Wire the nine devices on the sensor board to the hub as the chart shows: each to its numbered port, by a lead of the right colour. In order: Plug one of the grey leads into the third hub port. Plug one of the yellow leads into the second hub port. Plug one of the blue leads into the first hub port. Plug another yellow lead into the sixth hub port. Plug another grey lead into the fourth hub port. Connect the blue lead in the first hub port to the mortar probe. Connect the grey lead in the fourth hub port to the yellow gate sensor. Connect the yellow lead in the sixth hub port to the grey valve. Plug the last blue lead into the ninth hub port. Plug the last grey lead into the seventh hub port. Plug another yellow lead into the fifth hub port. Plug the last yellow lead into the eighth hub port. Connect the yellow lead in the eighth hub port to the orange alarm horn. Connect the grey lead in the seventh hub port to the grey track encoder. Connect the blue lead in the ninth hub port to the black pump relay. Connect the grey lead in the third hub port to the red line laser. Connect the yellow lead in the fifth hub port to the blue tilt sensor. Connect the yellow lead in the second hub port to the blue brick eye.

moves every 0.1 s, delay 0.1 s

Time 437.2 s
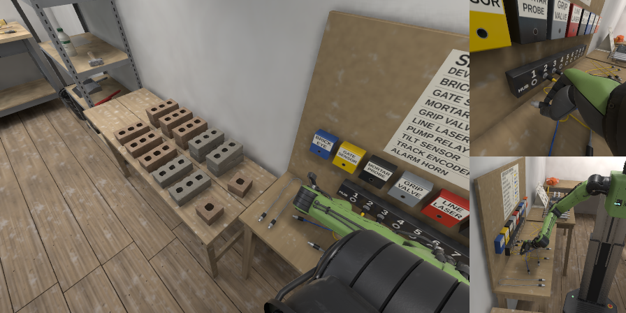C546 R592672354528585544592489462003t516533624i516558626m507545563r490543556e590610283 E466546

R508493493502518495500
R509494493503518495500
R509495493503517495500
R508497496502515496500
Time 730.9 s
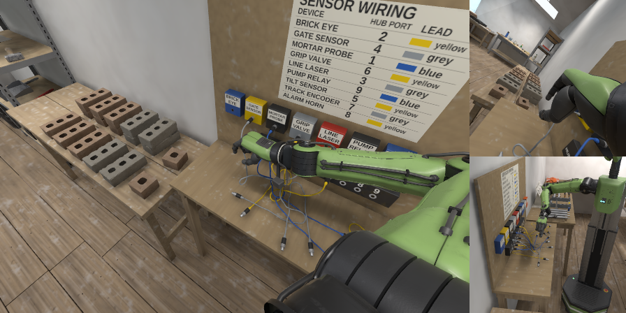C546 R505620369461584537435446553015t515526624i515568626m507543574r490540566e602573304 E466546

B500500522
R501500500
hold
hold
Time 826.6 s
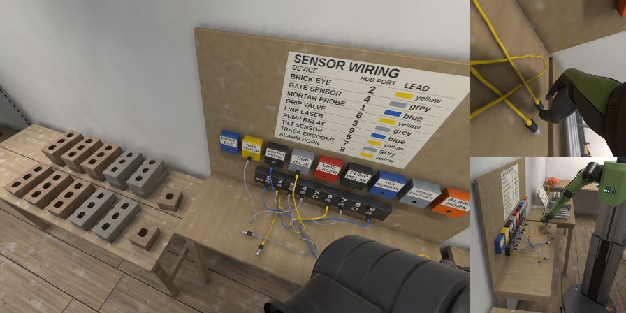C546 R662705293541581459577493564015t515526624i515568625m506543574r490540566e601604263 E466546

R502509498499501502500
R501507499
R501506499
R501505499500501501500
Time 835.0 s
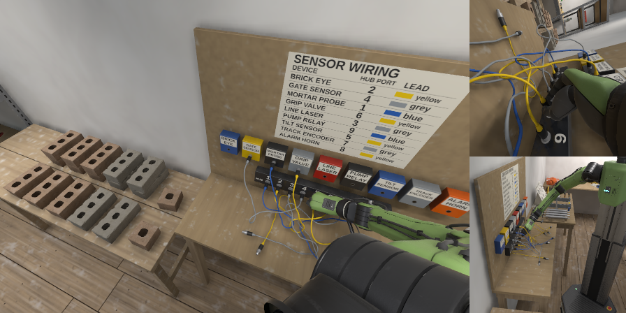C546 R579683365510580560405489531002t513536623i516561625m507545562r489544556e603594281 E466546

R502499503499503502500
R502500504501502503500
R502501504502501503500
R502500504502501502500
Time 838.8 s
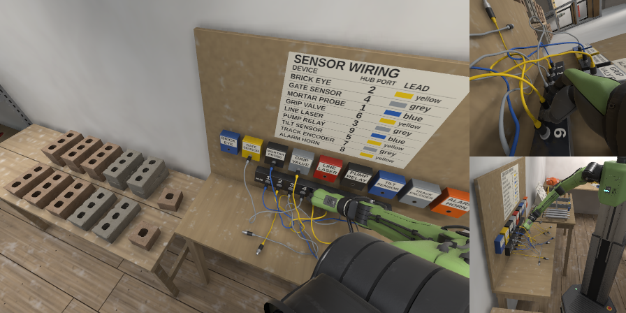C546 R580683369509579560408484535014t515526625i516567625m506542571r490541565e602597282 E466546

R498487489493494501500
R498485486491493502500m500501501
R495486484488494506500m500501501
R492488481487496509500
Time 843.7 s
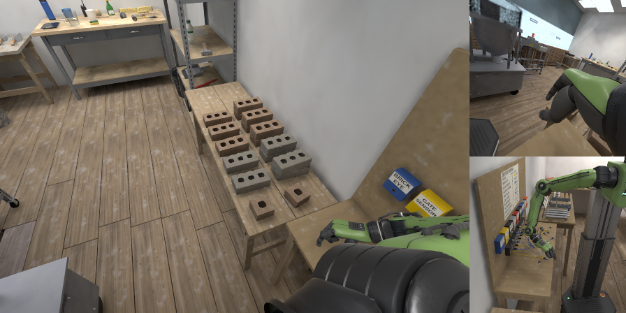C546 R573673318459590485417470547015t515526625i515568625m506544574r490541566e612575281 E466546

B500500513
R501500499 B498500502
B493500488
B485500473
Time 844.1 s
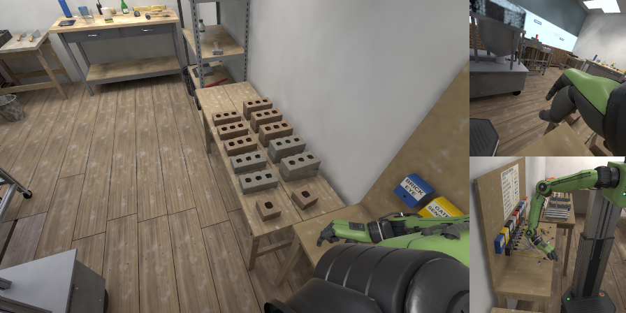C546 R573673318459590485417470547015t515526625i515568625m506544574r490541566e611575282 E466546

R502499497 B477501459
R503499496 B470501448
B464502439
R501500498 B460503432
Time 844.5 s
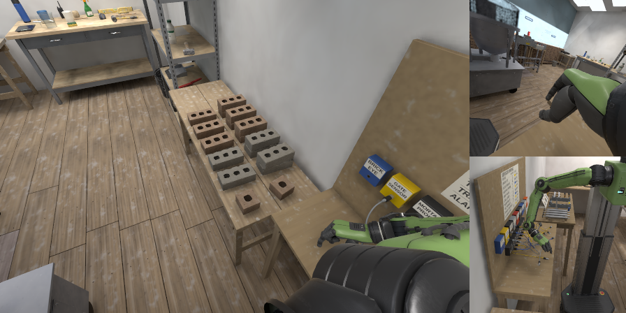C546 R574673318459590485417470547015t515526625i515568625m506544574r490541566e609575286 E466546

B458503427
B457503428
B458503429
B460503433
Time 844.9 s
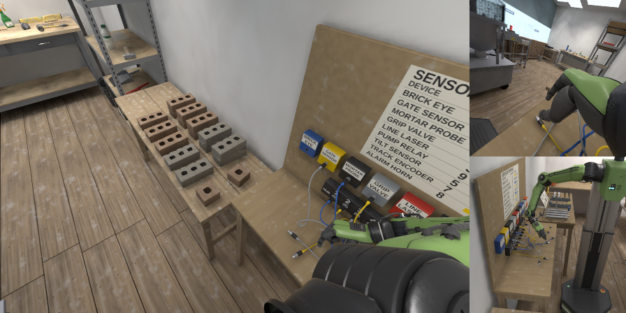C546 R574673318459590486417469547015t515526625i515568625m506544574r490541566e608576287 E466546

B464502441
B470502452
B478501462
R497500502 B486501476
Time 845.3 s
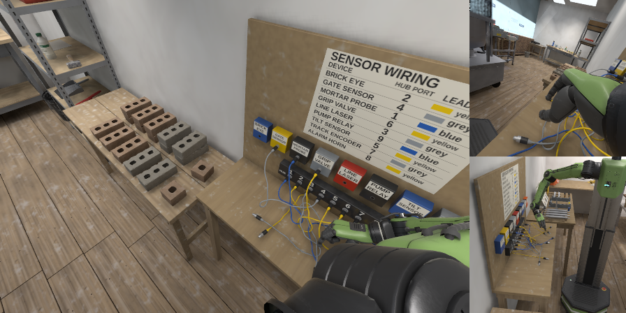C545 R573673318459590486417469547015t515526625i515568625m506544574r490541566e609576285 E466546

B494501489
R497500503
hold
hold
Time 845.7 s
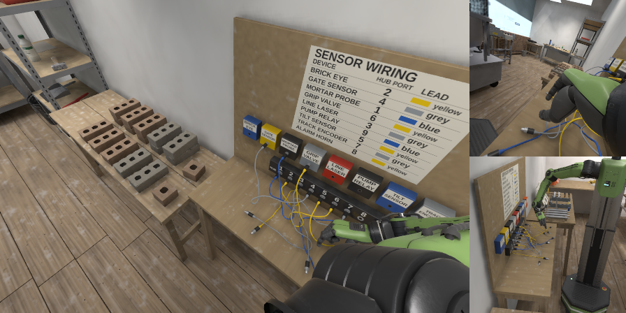C546 R573673318459590486417469547015t515526625i515568625m506544574r490541566e612576282 E466546

hold
hold
hold
hold
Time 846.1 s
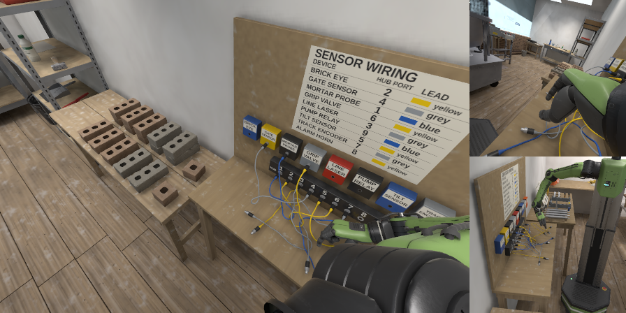C546 R573673318459590486417469547015t515526625i515568625m506544574r490541566e611576282 E466546

hold
R500502500 B500500500
R500508499e500508500
R500516500e500516500
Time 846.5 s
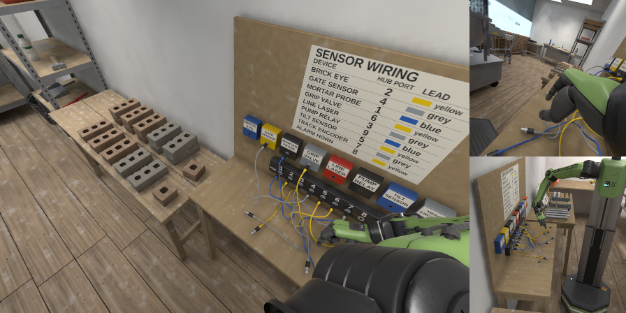C546 R573673318459590486417470547015t515526625i515568625m506544574r490541566e611575282 E466546

R500522500e500521499
R500524501e500523499
R500521501e500522500
R500514500e500515501
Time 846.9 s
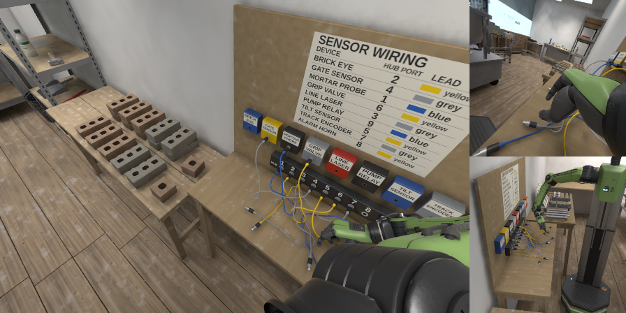C546 R573673318459590486417470547015t515526625i515568625m506544574r490541566e611574282 E466546

hold
hold
R506500496497503501500
R514501493494506502500
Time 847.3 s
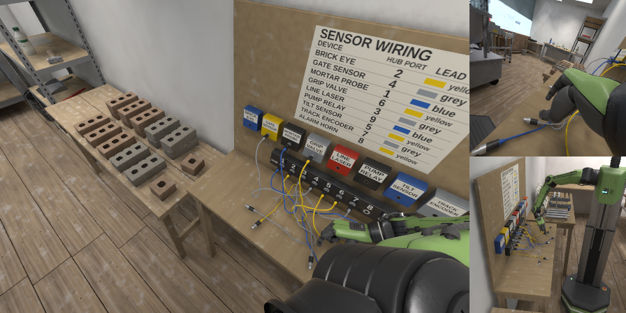C546 R574673318459590485417470547015t515526625i515568625m506544574r490541566e611576282 E466546

R521501490492509503500
R526502487490511503500
R528503485489513503500
R528504485490514503500
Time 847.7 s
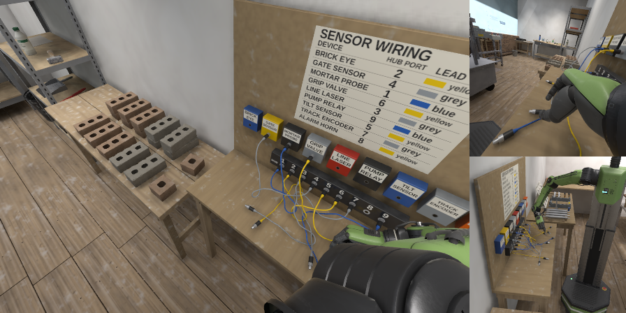C546 R583673313452586480427474563015t515526625i515568625m506544574r490541566e612578277 E466546

R527506485491514502500
R526509484491515501500
R525511485491516500500
R524512486492516500500
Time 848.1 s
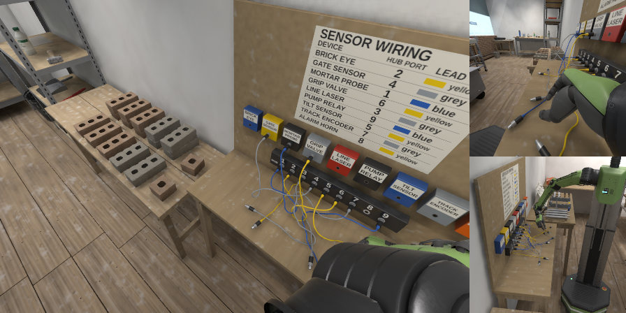C546 R595676307445581480444482581015t515526625i515568625m506544574r490541566e612583270 E466546

R523513486492516500500
R521514486492516499500
R520515488493515498500
R518515489494515498500
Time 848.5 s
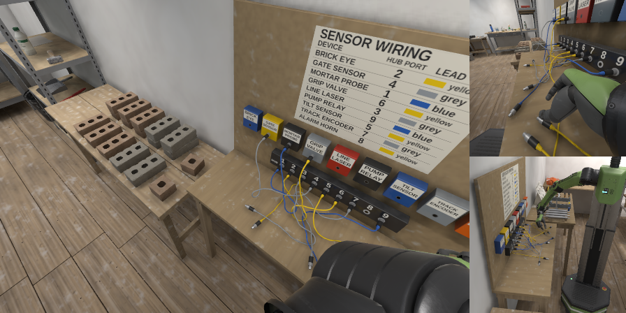C546 R606683300442580485467494594015t515526625i515568625m506544574r490541566e609591262 E466546

R515513491495513499500
R513511493496511499500
R510509495496509499500
R507507497497506499500
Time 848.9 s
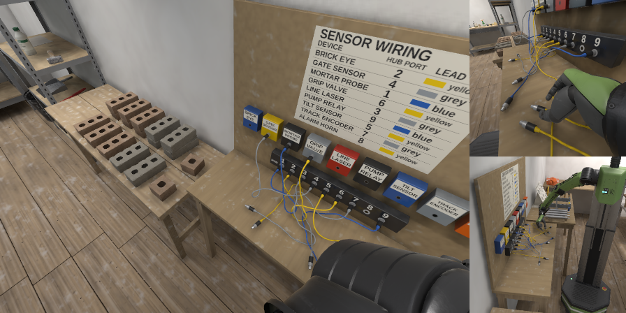C546 R612688297440579490484501599015t515526625i515568625m506544574r490541566e607595259 E466546

R503504499499503499500
hold
hold
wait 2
R493503502
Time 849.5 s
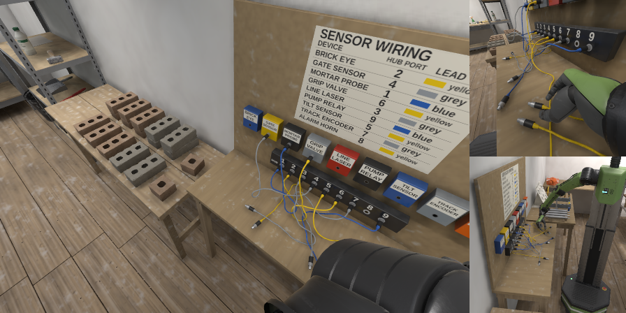C546 R612689297441580491487502599015t515526625i515568625m506544574r490541566e606596259 E466546

R485506504500499501500
R485508504500499499500
R489509504500499497500
R492511502501501497500
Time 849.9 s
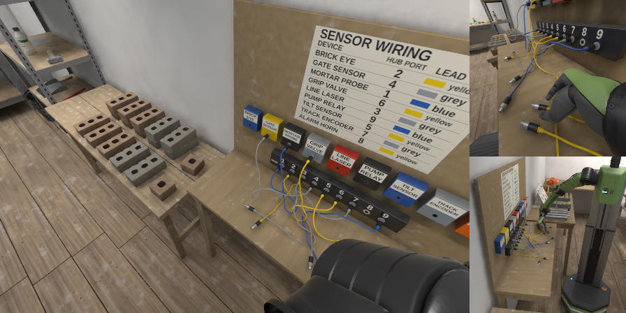C546 R608691298441580490486502599015t515526625i515568625m506544574r490541566e606596258 E466546

R494513500501502497500
R496511499501502498500
R497508499501501498500
R499505500501501499500
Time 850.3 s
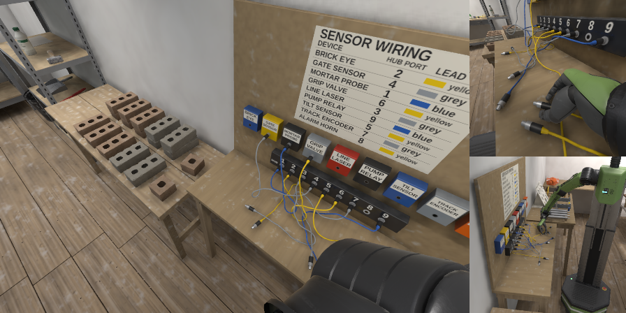C546 R605696299444582492488501599015t515526625i515568625m506544574r490541566e605598257 E466546

hold
hold
Rt499505500i500497501
hold
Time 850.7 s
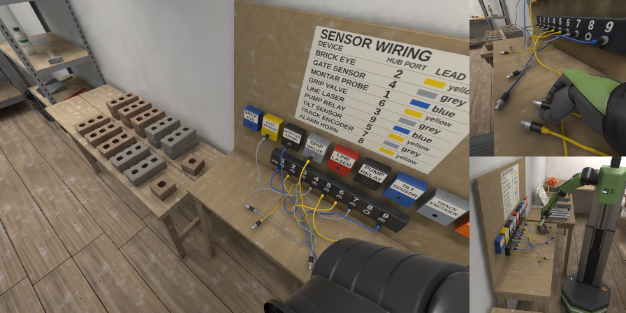C546 R605696299444583493489501599015t516525625i515567625m506544574r490541566e605599257 E466546

Rt499506500i500496500
Rt499506500i500493500
Rt498506500
Rt498506499i500493499
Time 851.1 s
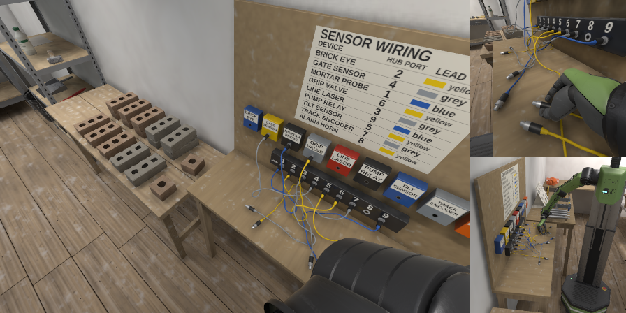C546 R606696299444583494489500599009t517530625i516564626m506544574r490541566e605599257 E466546

Rt499506499i501491499
Rt499503499i501491499
Rt499507498i501490497
Rt501517494i503480492m500500497r500500498
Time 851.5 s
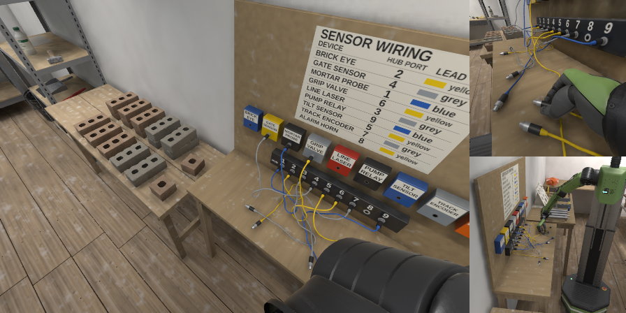C546 R606696300444583494489500599004t516534625i516561627m506544574r490541566e605599258 E466546

Rt502527489i505471486r500500497
Rt502528488i505470486m500500497
R498502497m500500497r500500497
R500499497498499500500m500500497r500500497
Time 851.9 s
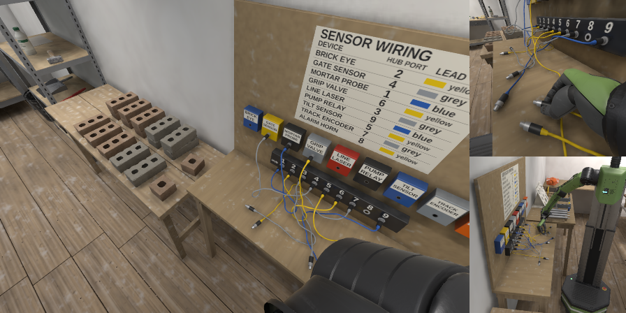C546 R605696300444583494489500599001t516535624i516560626m506544571r490541563e605599257 E466546

R500494497498498501500m500500497
R500489499498497503500m500500497r500501497
R500486500498497504500t503521492i504478491m500500497
R499486500498497503500t502514495i503486495m500500497r500501497
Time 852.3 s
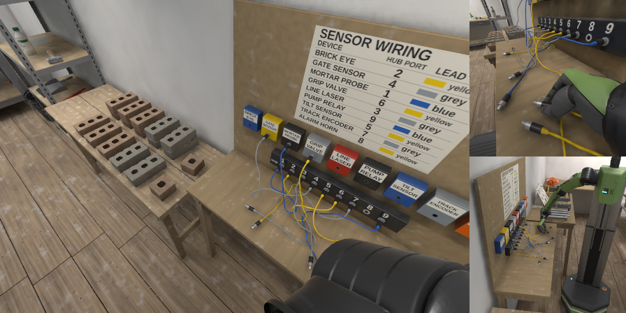C546 R605694299443582491486502599001t515535624i516559626m507544568r489541560e606597257 E466546

R499489501498497503500m500500497
Ri502486495m500500497r500501498
R500498500m500501498
hold
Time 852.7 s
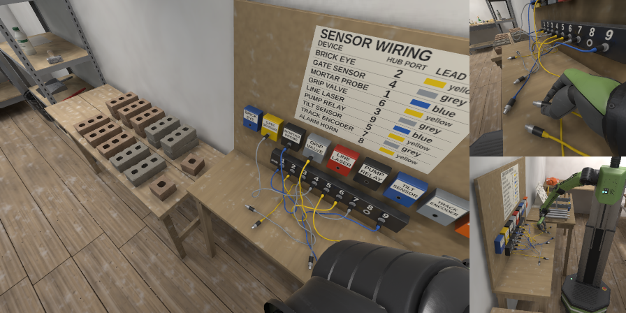C546 R605690299440579487483503598002t515535624i517560626m507544564r489542557e608593259 E466546

hold
hold
hold
R504496501496502501500t502517494i503483494
R509492503493505502500t502518494
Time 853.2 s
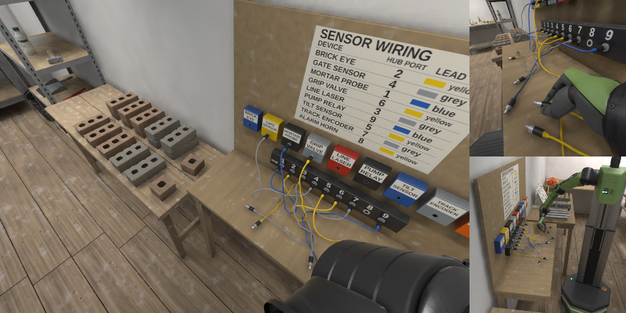C546 R605690299440579487483503598003t515535624i515560626m507545563r489543556e608593259 E466546

R512489506490507503500t503518494i503482494
R514487508488509504500
R514488511487511503500i503482493
R514490513487512502500
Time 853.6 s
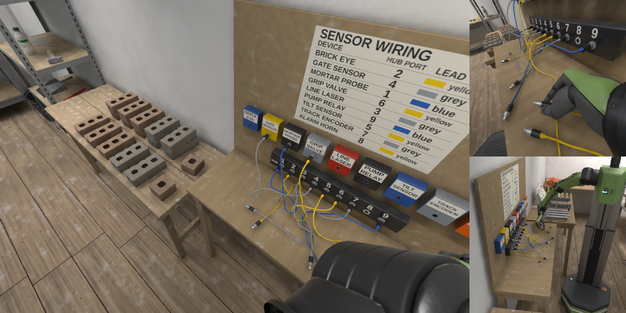C546 R610685301435574482492517598003t515535624i516560626m507545563r489543556e610589262 E466546

R513493515488513501500
R512496517489514500500
R509498518489515499500
R507500518490515499500
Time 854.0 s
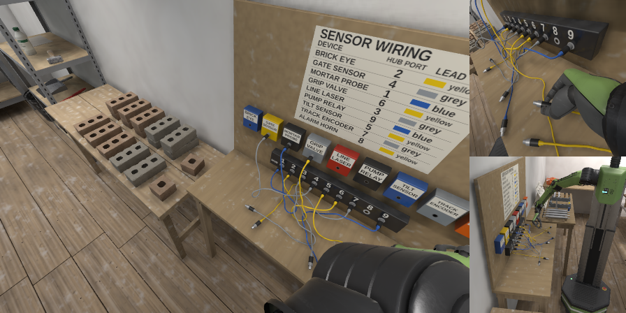C546 R615681307431570482511535593003t515534624i516559626m507545563r489543556e611585267 E466546

R506501517492514499500
R505501515493512498500
R504501512494510498500
R503501509496508499500
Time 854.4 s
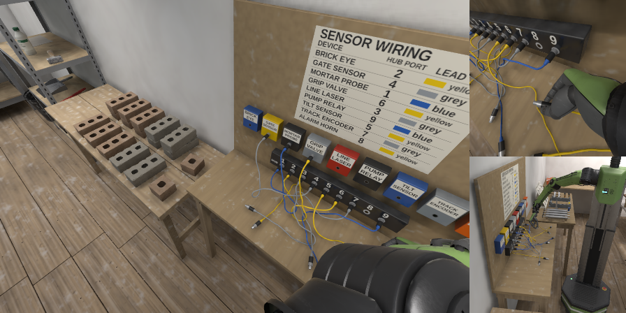C546 R618681315429569488530546583003t515534624i516559626m507545563r489543556e612581271 E466546

R501501506498505499500
hold
hold
hold
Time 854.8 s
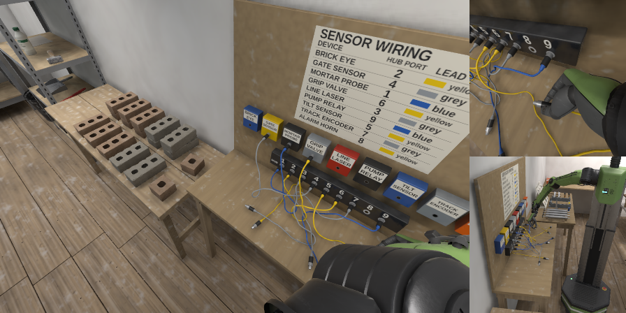C546 R618682318429570491538549579003t515534624i516559626m507545563r489543556e612580272 E466546

hold
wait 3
B500500495
Rt503519493i503483494 B500500481
R500500499 B500500463
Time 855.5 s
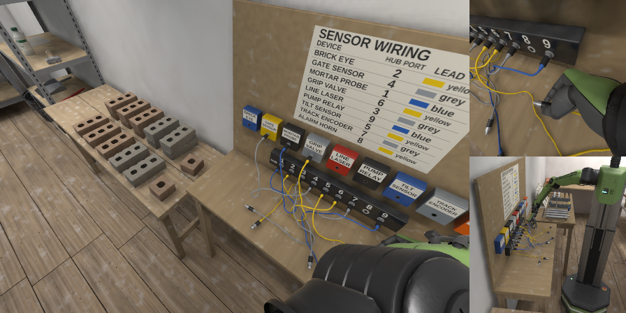C546 R618682318429570491538549579003t515534624i516559626m507545563r489543556e612580272 E466546

R501500498 B500500449
R502500498 B500500444
R501500498 B500500450
B500500464
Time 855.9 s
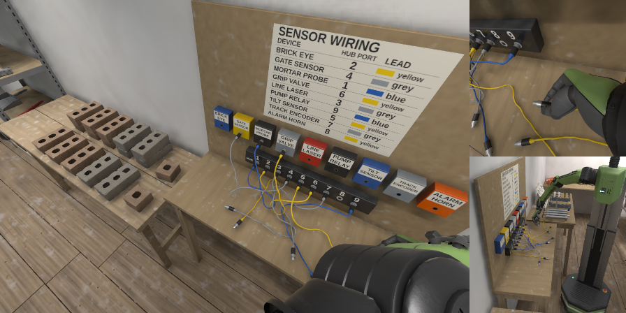C546 R619682317429570491538549579002t515535624i517560626m507545563r489543556e611580274 E466546

B500500483
R498499503
hold
hold
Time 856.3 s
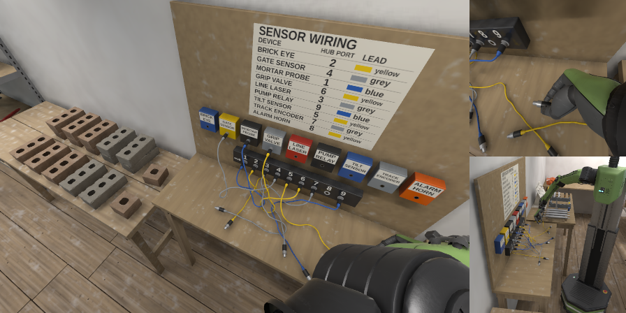C546 R618682318429570491538549579002t515535624i517560626m507545563r489543556e612580272 E466546

R500500499
hold
hold
hold
R495503510499503498500
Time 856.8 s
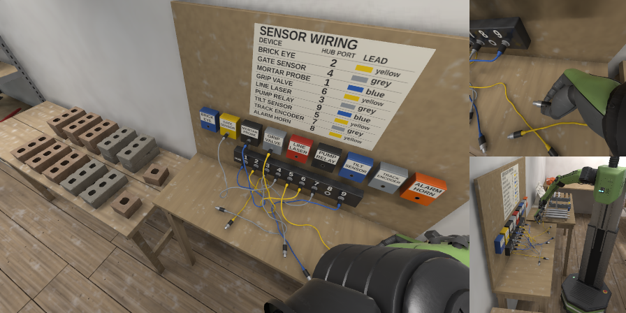C546 R618682318429570491538549579002t515535624i517560626m507545563r489543556e612580272 E466546

R491507520499507496500t504519493
R486509528499510494500
R483509531499512492500
R481507530499513491500t504521492i502481493
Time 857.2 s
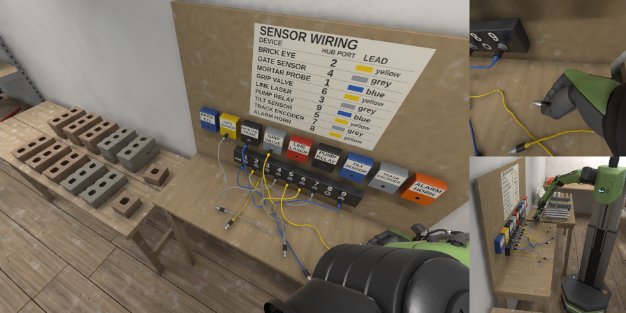C546 R615685325432573496547548574002t516535624i517560626m507545563r489543556e612579275 E466546

R481505527500514490500t505524490i503478491
R482504521502514490500t504523491i503479492
R483502515503514490500t503518493i501483493
R484500510503515490500i497482493
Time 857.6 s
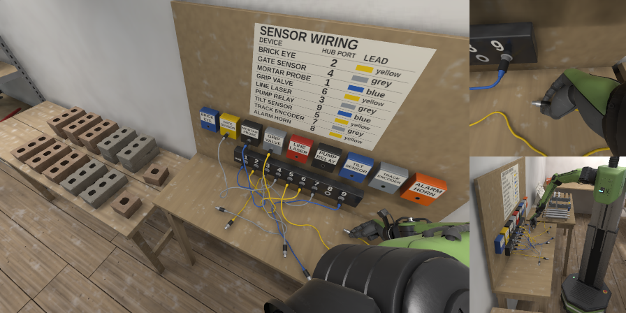C546 R607688337444582509567539563002t517536624i521560627m507545563r489543556e612576280 E466546

R485497505503515490500t504518494i499482493
R485494503504514490500i502482494
R485491503505513490500
R486488501505514490500
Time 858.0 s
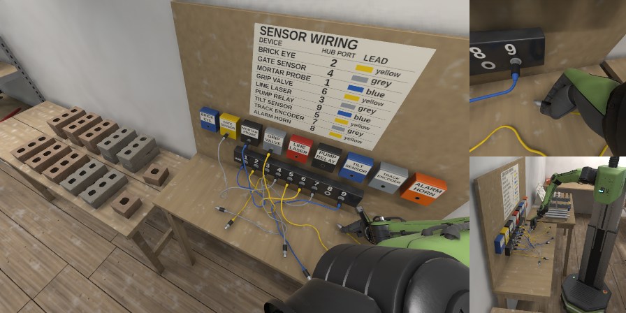C546 R601687341460588524584525548002t517535624i515560626m507545563r489543556e611576282 E466546

R486486499506514490500
R486484498506515491500t502519492i504480492
R486483497506516493500t502522491i504476490
R484482498506516493500t502526489i505473488
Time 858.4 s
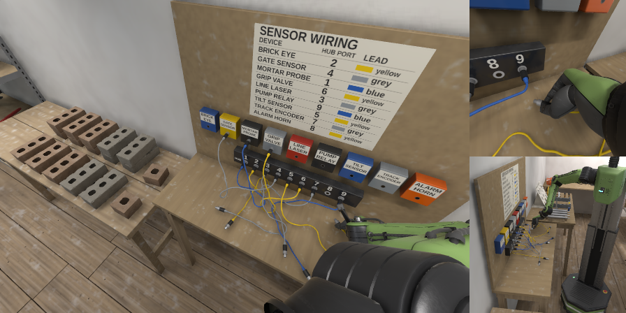C546 R595680341482590540596507527002t518536624i517561626m507545563r489543556e610581279 E466546

R482482500506517494500t503529486i502470485
R483482502505517495500t507532484i499467482
R486483505505518495500t510535482i505465481
R488484509504518496500t510535481
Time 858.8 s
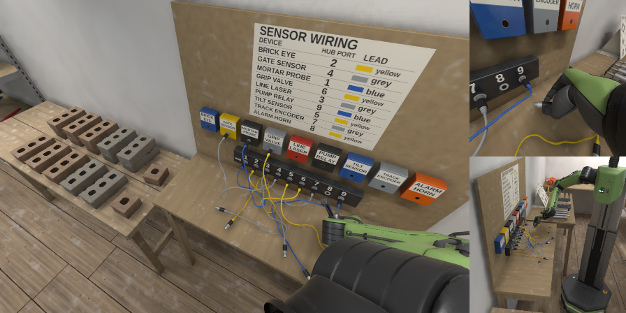C546 R589673341498587549600499505001t513536624i516560626m507545563r489543556e607590276 E466546

R488484513504518497500
R485484518504519499500
R484484521504519500500t504528487i505472487m500500499r500501499
R488486521503518500500t501523490i504476490
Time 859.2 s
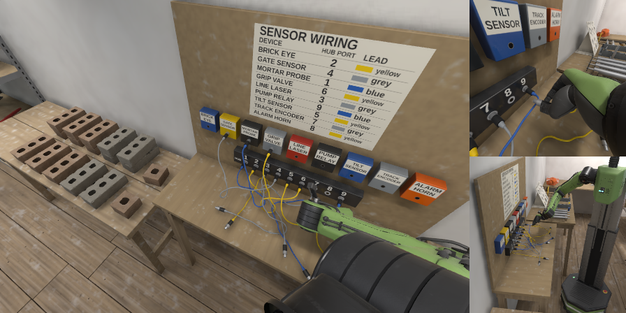C546 R583665348518583552596496474001t520537624i516560626m507545563r489543556e594607280 E466546

R495492519502517500500t499516494i503483494
R502504518501512501500
R507514517501506502500i501481493
R507518511501502503500t500518493i502480492m500500501
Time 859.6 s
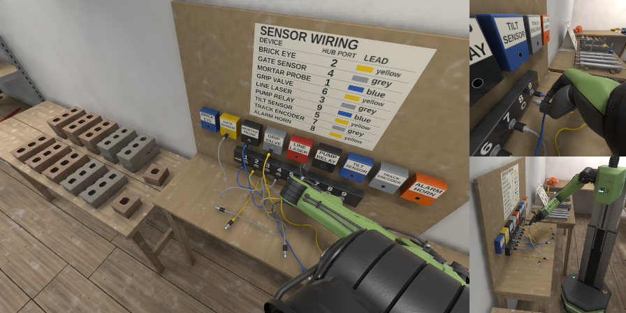C546 R582664356528583549589497454001t519536624i516561626m507545562r489544555e585613286 E466546

R504517506501500503500t501522491i504477491
R502511502t501526489i505473489
Rt499518493i501480492
Rt501516494i496481492
